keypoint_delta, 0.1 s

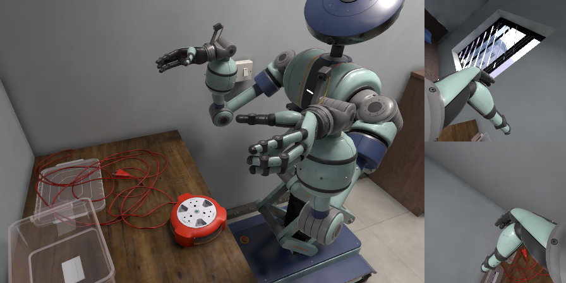R -129 316 917, -44 9 -89, -88 15 45, 94, tips 15 -7 124, 21 101 125, 4 102 125, -12 102 122. L 60 249 385, -100 0 -8, -8 9 99, 96, tips 15 12 123, 21 -106 124, 4 -106 125, -13 -107 122. Camera 708, 0 57 82, 100 -1 0

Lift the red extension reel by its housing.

R453523475536498504531499470t500502500i500499500m500499500r500496500 L490517477515518529486506529
